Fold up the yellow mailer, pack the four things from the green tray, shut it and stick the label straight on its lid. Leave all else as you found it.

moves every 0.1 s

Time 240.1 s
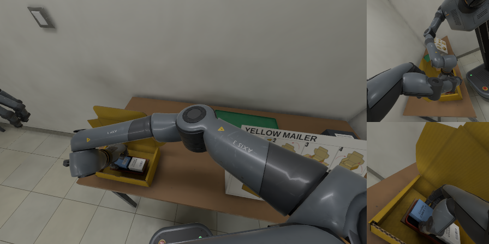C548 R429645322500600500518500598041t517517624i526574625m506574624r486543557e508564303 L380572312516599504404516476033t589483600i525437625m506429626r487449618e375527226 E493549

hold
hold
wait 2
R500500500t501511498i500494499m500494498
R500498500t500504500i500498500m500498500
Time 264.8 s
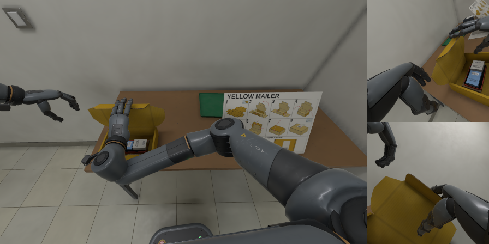C548 R439607345493571570493430571096t514510627i531627612m506635615r480631609e533581310 L379601352516599504448512415052t517488624i527419624m506419625r484419621e376531251 E493549

R524478498483494498500t502510499i499487508m500482508r502483509 L507493513498499501500
R531481501483493498500t501505498i499489506m500482506r502483507 L507493514
R535483503483492498500t501498498i499489506m500482505r502483506 L508492515498499500500
R536484503483491498500t501490497i499490504m500485502r501487503e548492505 L507492514
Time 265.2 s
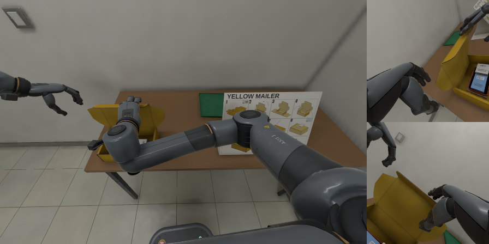C548 R450599345490587548483450585077t516519625i530612621m506613624r482611619e549578314 L382598358515599501449509414052t517488624i527419624m506419625r484419621e378531256 E493549

R536484503484490498500t501490499i499492503m500488501r501490502e548490502 L506493513498499501500e506495513
R535485505484490498500t500494499i499494502m500491500r501492501e545490498 L506493513e507495513
R534486510484490498500t500500499i499495502m500493500r501494500e542489496 L507493513499499500500
R533488517484490498500i500495501m500494500r500495500 L506494512499498500500
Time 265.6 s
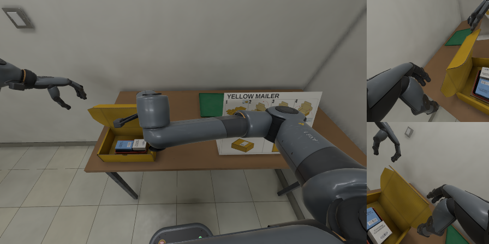C548 R465593346487596524468473591074t516511624i529603624m506600625r483599621e569574314 L384595364515599499450506414052t517488624i527419624m506419625r484419621e380529262 E493549

R529491529485490499500i500495501m500495500r500495500 L505495511
R525495539487491499500i500495500m500495500r500495500 L505495510499499501500
R519498543490492500500i500496500m500495500r500495500 L504495510
R514499542492493500500i500496499m500495500r500495500 L504495509499500500500
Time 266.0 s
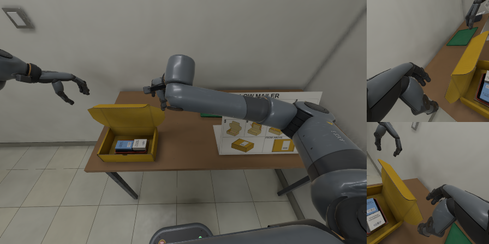C548 R476591361486599504455490589066t517512623i528596625m506593625r483593621e579569313 L386593369514599498451505413052t517488624i527419624m506419625r484419621e382529266 E493549

R511501537494494500500i500496500m500495500r500496500 L504496508499499500500
R508501529496496500500i500496500m500495500r500496500 L503496507499499500500
R505500516498498500500i500496500m500495500r500496500 L502498504
Ri500495500m500496500r500495500 L501499501
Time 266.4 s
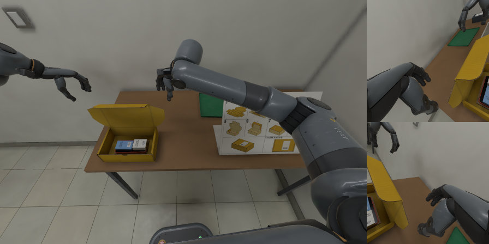C548 R480591373486599496449497586061t517512623i528591625m506587625r484588621e578566313 L388591371514599496452504412052t517488624i527419624m506419625r484419621e384529269 E493549

R500500500i500495500m500496500r500495500
Ri500495500m500496500r500495500
R500500500i500496500m500496500r500496500
Ri500496500
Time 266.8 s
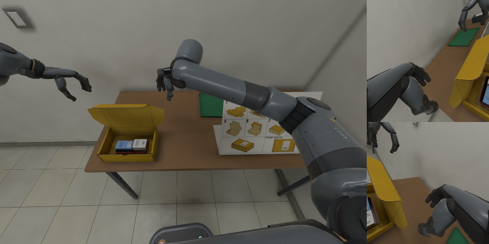C548 R480591373486599496449497586055t517513623i527585625m506582625r484582621e578566314 L388591371514599496452504412052t517488624i527419624m506419625r484419621e384529269 E493549

Ri500496500
R500501500i500496500
hold
hold
hold
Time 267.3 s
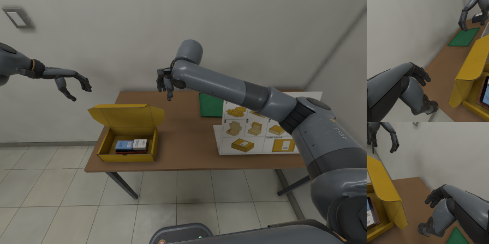C548 R480591373486599496449497586052t517513623i527581625m506581625r484581621e578566314 L388591371514599496452504412052t517488624i527419624m506419625r484419621e384529269 E493549

R499515502e501503499 L502515501
R497530503 L503531503
R496538505 L504538504500501500500
R496536506 L504536504
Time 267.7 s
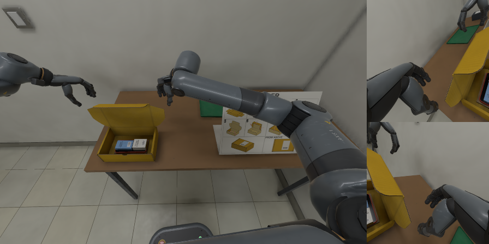C548 R479601374487599496449497586052t517513623i527581625m506581625r484581621e577570313 L389601372514599496452504413052t517488624i527419624m506419625r484419621e384533271 E493549

R497531504 L504531503
R496525502 L504525501
R492514500 L509513500
R488505498 L512505497
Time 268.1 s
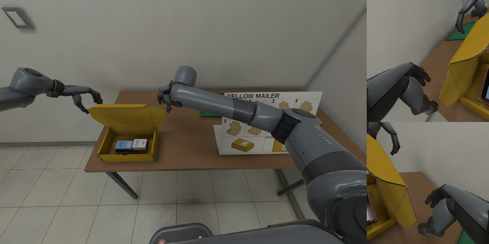C548 R476612375487599496449497586052t517513623i527581625m506581625r484581621e574575312 L391612373514599496451504413052t517488624i527419624m506419625r484419621e385538273 E493549

R490500491 L510500491
R494500484 L506500484
R496501481 L506500481
R494501481t501500500 L507501481
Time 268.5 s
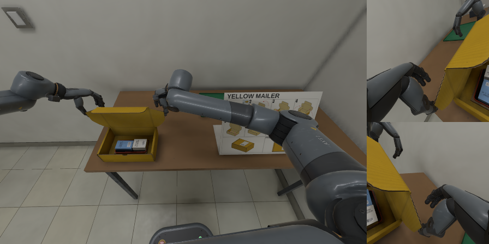C548 R473613370487599496449497586053t515512623i527581625m506581625r484581621e574576312 L395612368514599497451504413053t516488624i527419624m506419625r484419621e382535268 E493549

R491502482 L509502482
R489502483 L510502484
R488502485t502500501e496500501 L511502485
R487502486500500501500e494501501 L513502486
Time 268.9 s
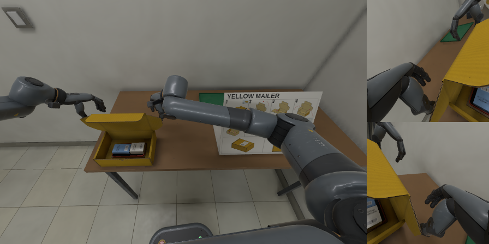C548 R469614363486599496449497586052t516512623i527581625m506581625r484581621e573578311 L399613361514599497451504413052t516488624i527419624m506419625r484419621e379533262 E493549

R486502488501499502500 L515502488501501499500
R485503489502498503500t501500500 L516502490502502497500
R484502491504498505500 L517503491504503495500t501499500
R485503491506498506500 L515503491506503493500
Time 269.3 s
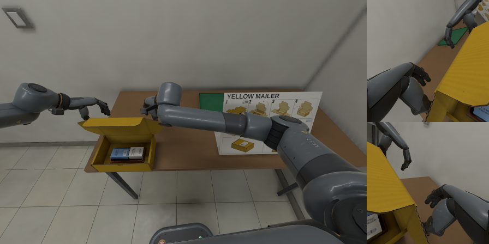C548 R462615359482598499448492585052t517513624i527581625m506581625r484581621e570581311 L406615357518598499449509414052t516487624i527419624m506419625r484419621e378533258 E493549

R491507487507498507500 L509506486506502493500
R497511483507499508500 L502511482506500493500t501500500
R502516482507500508500 L499515481507500492500
R503518483507500508500t500499499 L498518483507500492500
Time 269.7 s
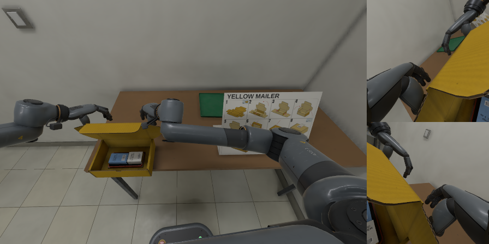C548 R460619353471595508448477582052t518513624i527581625m506581625r484581621e574589305 L408619351528596508449522417051t517487624i527419624m506419625r484419621e374538250 E493549

R502521487507501507500 L497521486507500493500t500501499
R502523491508501507500 L497523490508500494500
R502523494507500506500 L498522493508499494500t500501500
R502520495506500505500e504516482 L499520495506499495500
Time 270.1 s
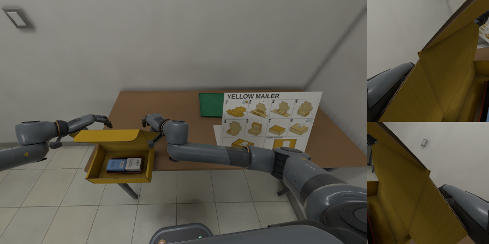C548 R460628348462591518451464579052t517512623i527581625m506581625r484581621e577599295 L408628346537591519453536420052t517487623i527419624m506419625r484419621e373546246 E493549

R501512498e502509490 L499512498
Rt499500501 L501507500502500499500
R500501501 L502504501t500501500
hold
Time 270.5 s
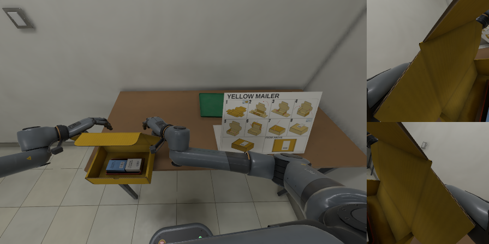C548 R460631348460589520452461578053t517512624i527581625m506581625r484581621e578601293 L407630346539590521454539421052t517487624i527419624m506419625r484419621e372548245 E493549

Lt499501500
hold
hold
R500500502 Lt500501500
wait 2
R500501500
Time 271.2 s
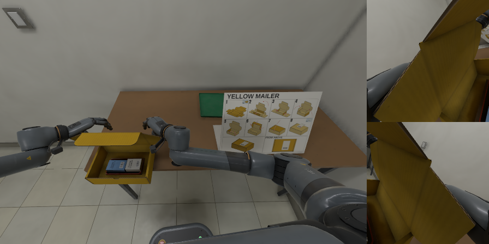C548 R460631348460589521452461578052t517512624i527581625m506581625r484581621e578601293 L407630346539590521453539421052t516487624i527419624m506419625r484419621e372548245 E493549

hold
R506499502t500504500i500495500m500495500r500495500 Lt501501500
R515497505
R525497503500498499500t500504500i500495500m500495500r500495500
